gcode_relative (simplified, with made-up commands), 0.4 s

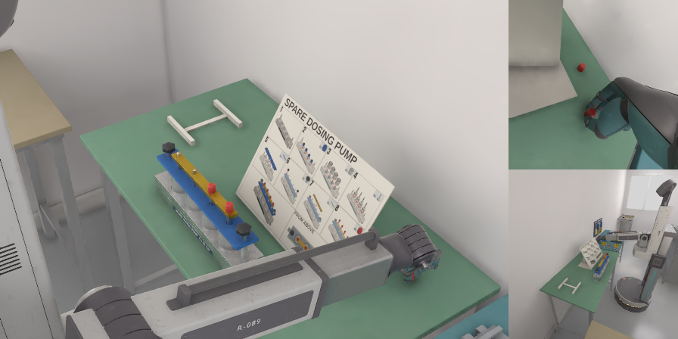R 744 114 18, 1 1 -100, 82 57 1, 8, tips 15 37 121, 23 62 123, 5 58 122, -8 29 71, -16 31 61. Base. Camera -95 -692 1220, 37 69 -63, 87 -48 -1

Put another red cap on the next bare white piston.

G91 G1 X7.0 Y7.2 Z46.2 A0.2 B-0.2 C-3.6 S0.0
M100 (ring) 0.1 -0.5 -3.3
M100 (little) -0.4 0.4 -1.3
